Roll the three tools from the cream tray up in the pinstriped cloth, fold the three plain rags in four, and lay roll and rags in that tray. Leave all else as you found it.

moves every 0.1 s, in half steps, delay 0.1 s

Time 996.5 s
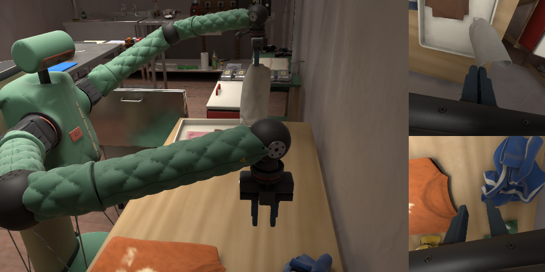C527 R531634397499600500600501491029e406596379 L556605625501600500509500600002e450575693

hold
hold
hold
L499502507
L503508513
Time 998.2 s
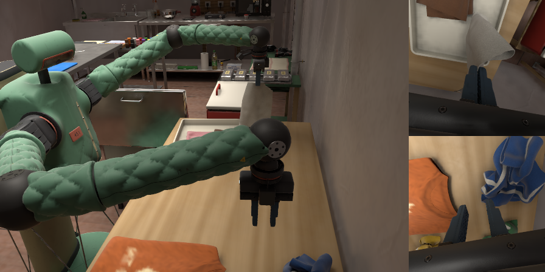C527 R531634397499600500600501491029e406596379 L556625612501599511509489599002e456578686

L493522458e529504459
L492522457504500498500e528506461
L493524458e529510459
L495524459503500500500
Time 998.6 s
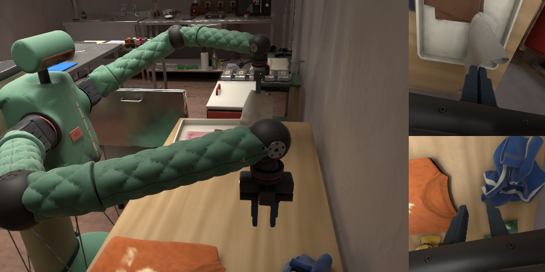C527 R531634397499600500600501491029e405596379 L555631602502599514509486599002e460577681

L495524459503500500500
L493524455503502500500
L493522458503502500500
L493522458503500500500
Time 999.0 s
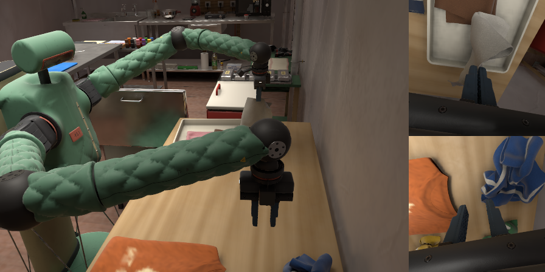C527 R531634397499600500600501491029e406596379 L555636594501599516509484598002e462578676

L493524458503500500500
L493526458503500500500e527510452
L493524458503500500500
L493522455
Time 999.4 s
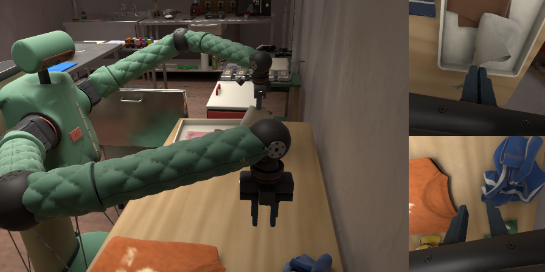C527 R531634397499600500600501491029e405596379 L554643583501598519509481598002e467579668

L493524458501500498500
L495524459503500500500
L493524458
L493524455501500498500
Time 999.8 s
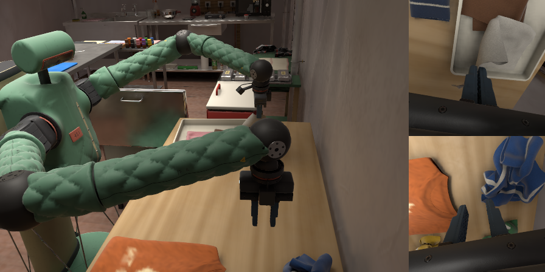C527 R531634397499600500600501491029e405596379 L553648573501598520509480597002e471581660

L495524456
L493524458e524516450
L494522464
L496518468
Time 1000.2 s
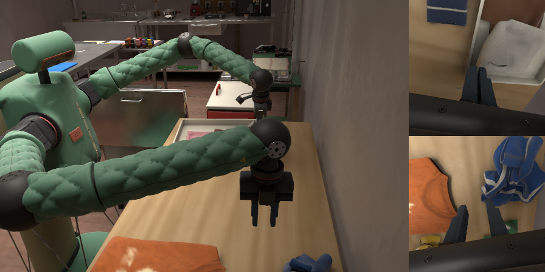C527 R531634397499600500600501491029e405596379 L552654565502598521509479597002e473582655

L495514478
L496506489
L498500496
hold
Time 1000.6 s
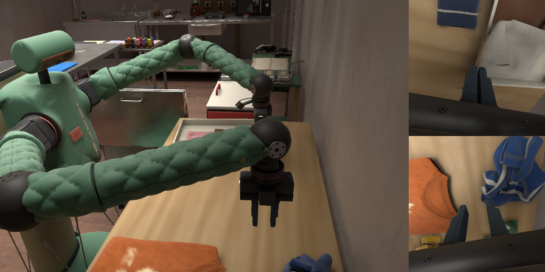C527 R531634397499600500600501491029e405596379 L551657560502598521509479597002e475584651

hold
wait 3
L498496506500498500500
L498494509497494500500
L498492514496488499500
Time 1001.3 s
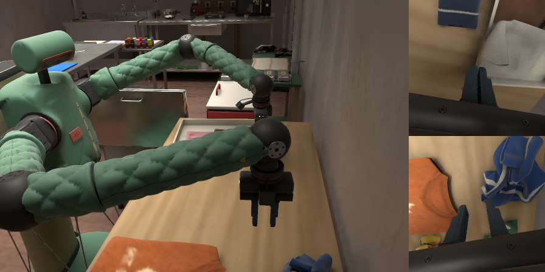C527 R531634397499600500600501491029e405596379 L552656561502598520507480598002e475584652

L501490521494482498500
L501488527491478498500
L500488528488476498500
L500490528488474498500
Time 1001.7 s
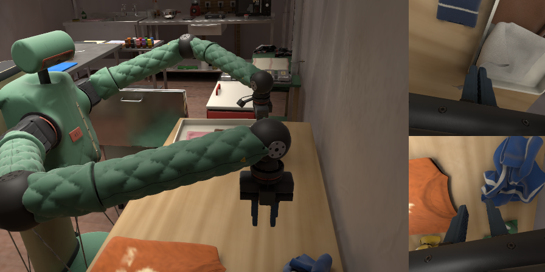C527 R531634397499600500600501491029e405596379 L552655565501599515494485599002e473585658

L501490530490474497500
L501492530488474498500e496510520
L500492531488474498500
L500494531490472499500
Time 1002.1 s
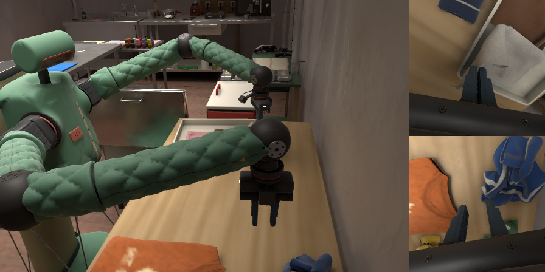C527 R531634397499600500600501491029e405596379 L553653571500600507474493596002e470585666

L500496531489472501500
L501496530489474501500
L502496533489474501500
L500494528492476501500
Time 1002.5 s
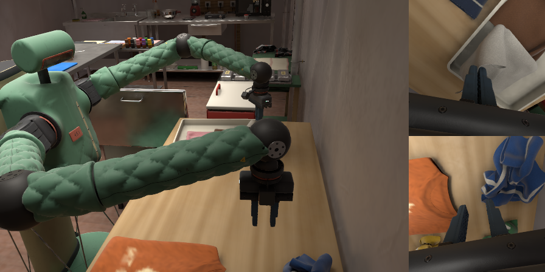C527 R531634397499600500600501491029e405596379 L553653577499600499455500590002e468587673

L499494526492480501500
L499496517494486501500
L498498512497492500500
L498498506498496499500
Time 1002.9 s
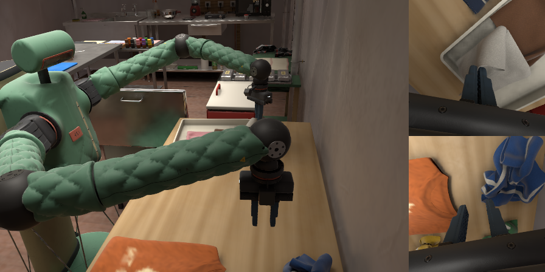C527 R531634397499600500600501491029e405596379 L554653581499600494445504583002e466588677

hold
L499496502
hold
hold
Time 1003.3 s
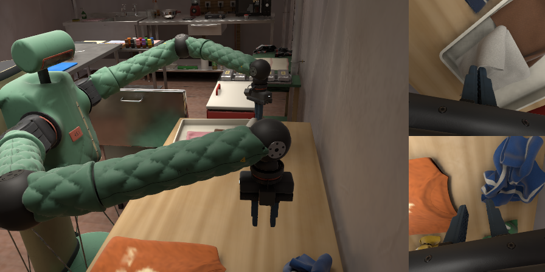C527 R531634397499600500600501491029e405596379 L554653582499600493443505582002e466588678

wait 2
L498498506
L497498513
L499498523497498500500e503508500
L498500530e501512506
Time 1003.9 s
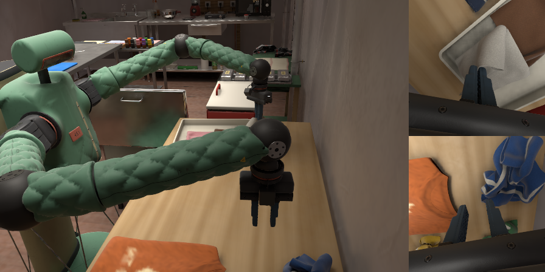C527 R531634397499600500600501491029e405596379 L554653583499600493443505582002e465588678

L498502537497500500500e498516512
L498508540494500501500e497520516
L499508541494500501500
L499510541496502499500
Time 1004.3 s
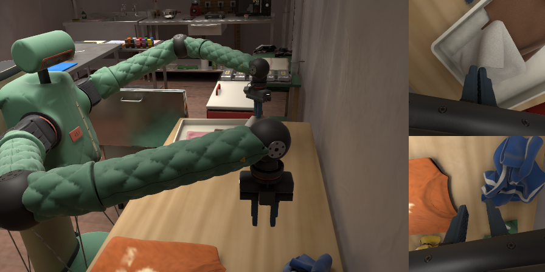C527 R531634397499600500600501491029e405596379 L554654591499599490443508582002e462590685

L498512540496504499500
L498516537496506499500
L499520536494506501500
L499522536494506501500
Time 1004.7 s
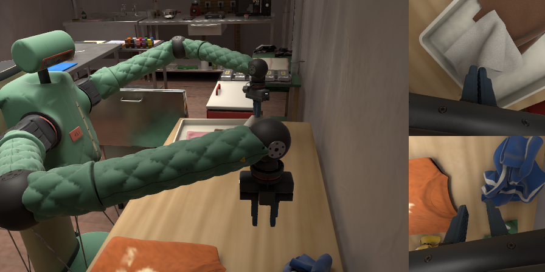C527 R531634397499600500600501491029e405596379 L554658599499599487446510583002e459594691

L497524534496506499500
L497522531494508498500
L497526529494510498500e501526508
L497528529494510498500e502526507
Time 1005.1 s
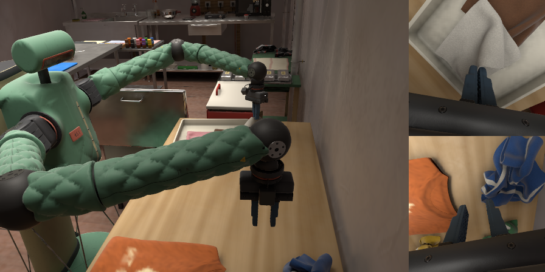C527 R531634397499600500600501491029e405596379 L554663606499599483451514586002e456599697

L498526524496510499500e503522503
L499522520496508499500
L498516514496506499500
L498510509
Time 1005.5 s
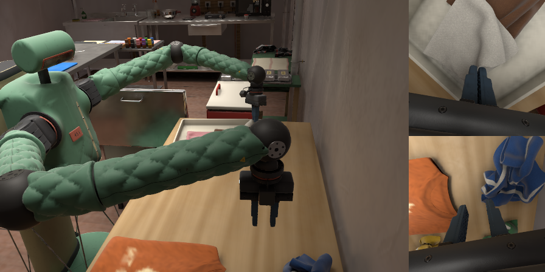C527 R531634397499600500600501491029e405596379 L554669610498598480456517588002e455602700

hold
L497498503
hold
hold
hold
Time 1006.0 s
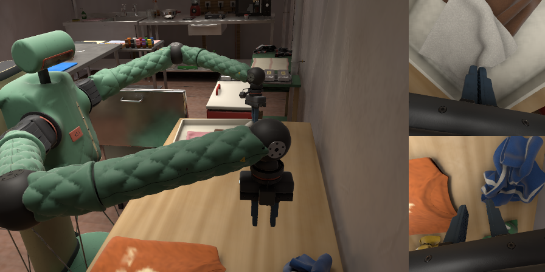C527 R531634397499600500600501491029e405596379 L554670611498598479457518589002e454603700

L499500502498502499500
L499502504496504499500
L498506506494508498500
L498512509494510498500
L499516510491514498500
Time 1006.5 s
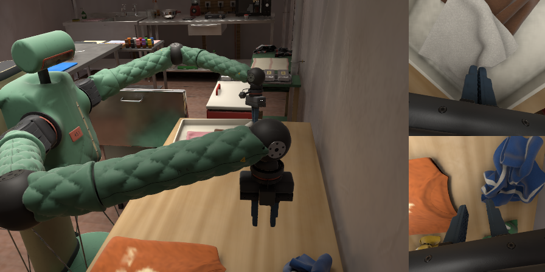C527 R531634397499600500600501491029e406596379 L554672611498597477461521590002e454605702

L499520510490514497500
L499520507491514495500
L499518504491514495500
L499520504493514496500
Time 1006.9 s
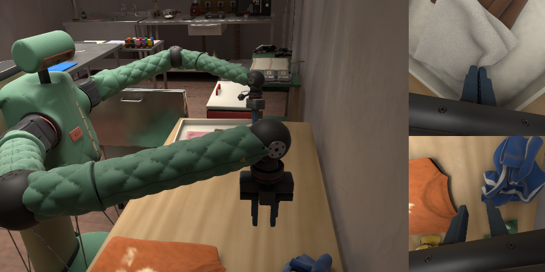C527 R531634397499600500600501491029e405596379 L554676613498596471471527592002e453610704

L499520504494514495500
L499518504495514496500
L499516504495512496500
L499510502
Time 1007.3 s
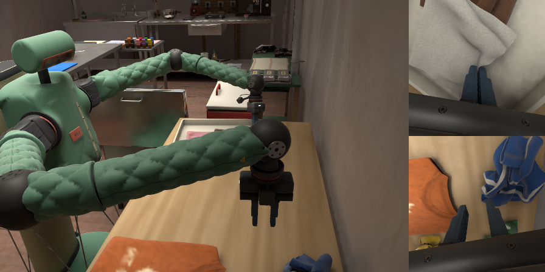C527 R531634397499600500600501491029e405596379 L554681613497594467482532593002e452614705

L497506503498504499500
hold
hold
hold
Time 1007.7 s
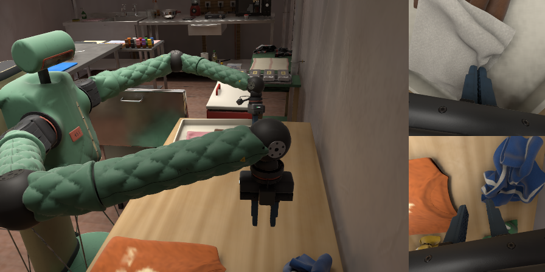C527 R531634397499600500600501491029e405596379 L554682614497594466484533593002e452614705

L499498502500500500510
L499498502500500500507
hold
hold
L497498500498500499504
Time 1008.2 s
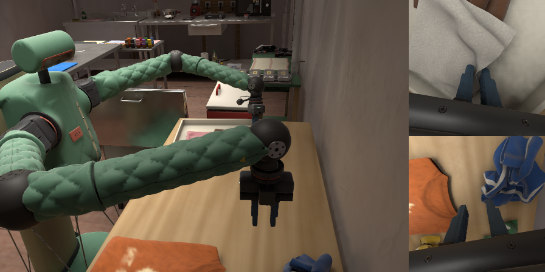C527 R531634397499600500600501491029e406596379 L555682613497594466484533593008e452614705

hold
hold
hold
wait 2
L499492504
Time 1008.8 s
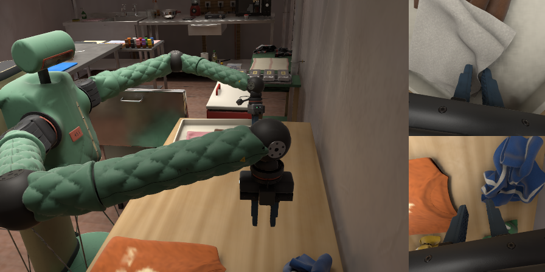C527 R531634397499600500600501491029e405596379 L554683613497594466485533593016e452615705

L499484510
L498472514e508490491
L499460517502500501503
L497452513504502501500
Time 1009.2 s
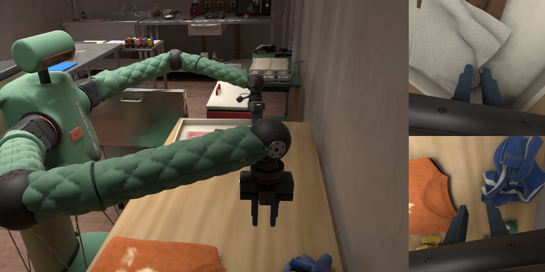C527 R531634397499600500600501491029e405596379 L555678616497594466484533593019e451612706

L496448507510502498506
L492448501517502498500
L485446496520502498504
L481452492520502498500
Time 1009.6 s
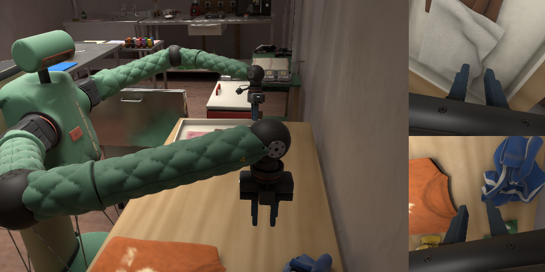C527 R531634397499600500600501491029e405596379 L553667616498597476486523596029e451605704

L482458490517502498500e515466473
L486470491511502499500
L490482494507502501500
L493492499
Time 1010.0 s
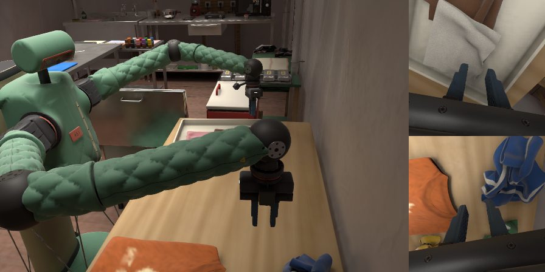C527 R531634397499600500600501491029e406596379 L551661614498599485488515598029e452599702

hold
hold
L499496502
hold
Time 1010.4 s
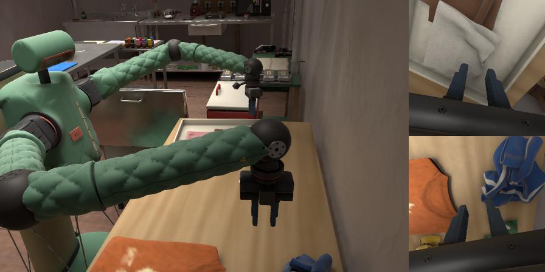C527 R531634397499600500600501491029e406596379 L550660614498599486488514598029e452599702

hold
L491498492501502498503
L484498482501502498510
L473498464503502500500
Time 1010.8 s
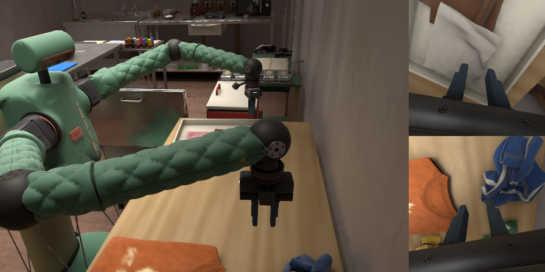C527 R531634397499600500600501491029e405596379 L549660612498599487489513598039e452598701

L461498447504504498508
L451498433504506498500e522492471
L447496430506508499509e524486465
L442496426507508498500e525482461
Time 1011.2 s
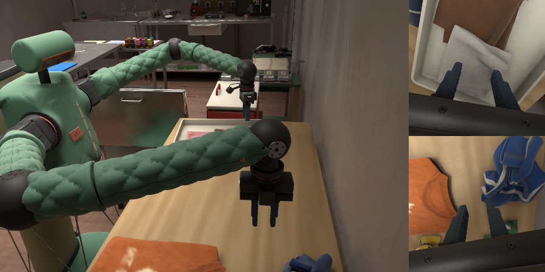C527 R531634397499600500600501491029e405596379 L539660598499600491493509599056e455595697

L444498430507508498509
L444500433506508499500
L444498435506506499508
L445498438506506499500
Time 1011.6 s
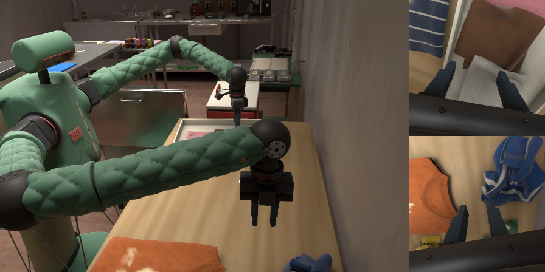C527 R531634397499600500600501491029e406597379 L529660584500600495498505600073e457593693

L445498438506508499508e527486455
L445498438504508498500e527486452
L445500438504506498505e527490452
L445516444503506500500e528502453
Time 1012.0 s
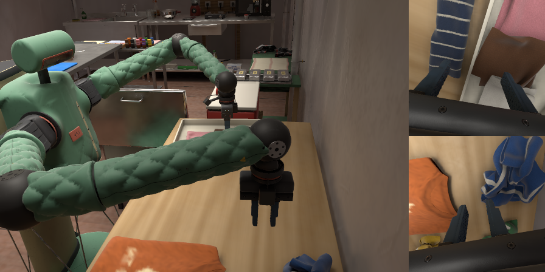C527 R530634397499600500600501491029e406596379 L516661569501600500504500600086e462588683

L448532446500506500503e529510456
L450544453499506502500
L458544463500506500500
L469532474500504500500
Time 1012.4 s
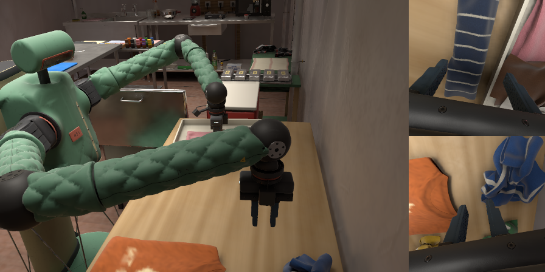C527 R531634397499600500600501491029e406596379 L506670558501600501508499600089e467589676

L482518485
L490508494
hold
hold
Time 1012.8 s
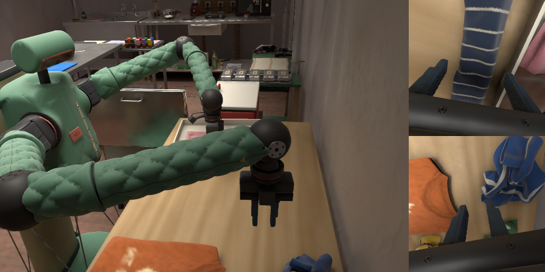C527 R531634397499600500600501491029e406596379 L503673556501600500509500600089e468591675

L499496502
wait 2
L497500503
L495504503
L492512504
L492518504
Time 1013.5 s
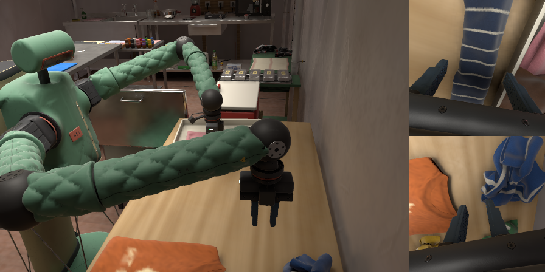C527 R531634397499600500600501491029e406596379 L503673556501600500509500600089e468591675

L492522504499502502500
L493526502e509518492
L493528502
L496526502
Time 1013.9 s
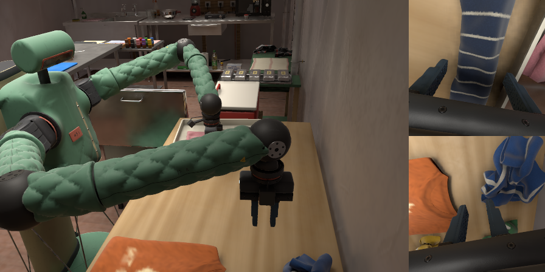C527 R531634397499600500600501491029e406596379 L502679556500600500510500600089e469594675

L496526502
L496522502
L499514502
L499508502
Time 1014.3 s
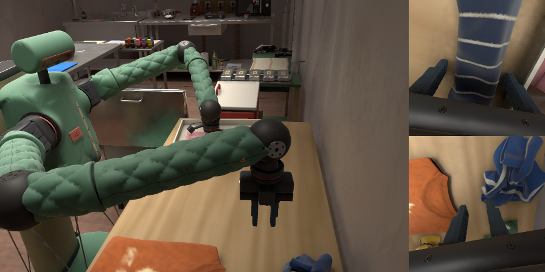C527 R531634397499600500600501491029e406596379 L501685556500600500510500600089e470597675

hold
hold
hold
L499498502498500499495
hold
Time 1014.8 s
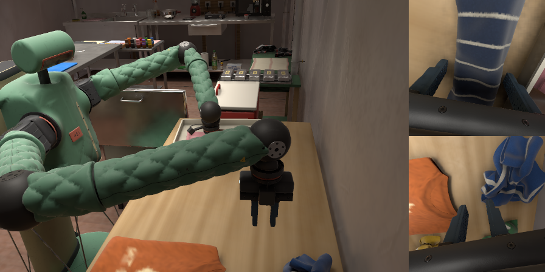C527 R531634397499600500600501491029e406596379 L501686556500600500510500600089e470597675

hold
L497496503500500500495
hold
L499496502500500500495
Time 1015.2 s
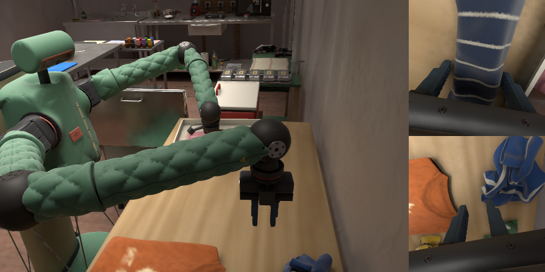C527 R531634397499600500600501491029e406596379 L501686556500600500510500600079e469597675

hold
L497498500500500500495
hold
L497498503500500500495
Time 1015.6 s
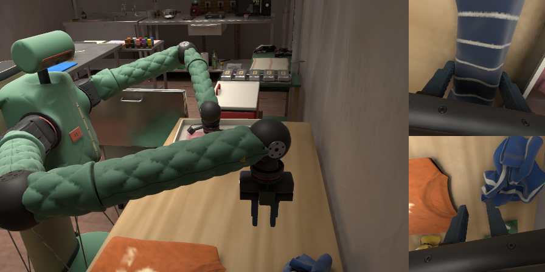C527 R531634397499600500600501491029e406596379 L501686556500600500510500600069e470597675

hold
L499498502500500500495
hold
L499498502500500500495
